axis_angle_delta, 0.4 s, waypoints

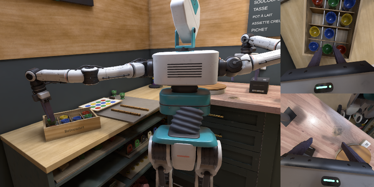R 337 -384 213, 0 0 -100, 0 100 0, 128. L -179 734 87, 15 -9 -98, -54 -84 0, 47. Base. Camera -1007 -13 457, 94 24 -25, 24 -97 -5

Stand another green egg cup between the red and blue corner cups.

right position: 0.0 0.0 0.0
left position: 0.0 0.0 -2.2; rotation: 0.95 0.27 -0.11 0.1; gripper: 6.2
